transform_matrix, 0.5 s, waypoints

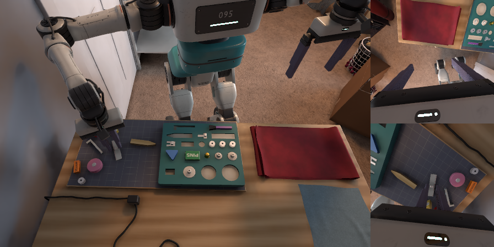R 388 -455 44, 0 0 -100, 15 -99 0, 22. L 380 213 249, 0 0 -100, 0 -100 0, 128. Camera 786 -287 702, -55 13 -83, 23 97 0
right matrix: 0.989 0.150 0.005 0.388 0.150 -0.989 0.001 -0.455 0.005 -0.001 -1.000 0.044; gripper: 0.022
left matrix: 1.000 0.000 0.000 0.380 0.000 -1.000 -0.001 0.213 0.000 0.001 -1.000 0.249; gripper: 0.128

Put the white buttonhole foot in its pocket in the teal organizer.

right matrix: 0.989 0.147 0.005 0.387 0.147 -0.989 0.000 -0.453 0.005 0.001 -1.000 0.029
left matrix: 1.000 0.001 -0.001 0.380 0.001 -1.000 0.000 0.213 -0.001 0.000 -1.000 0.249
